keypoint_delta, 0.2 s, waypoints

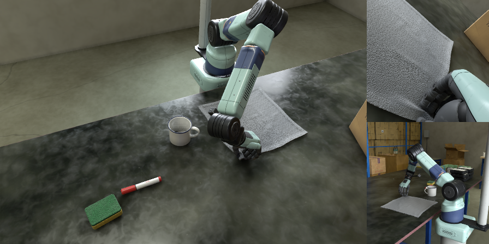R 213 785 605, 0 100 0, 90 0 44, 14, tips 15 30 124, 21 59 126, 4 59 125, -12 59 122, -28 62 109. Camera 803, 0 72 70, 100 0 0

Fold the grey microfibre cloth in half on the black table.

R503501502507500503493500497t500504500i500494500m500496500r500494500l500495500
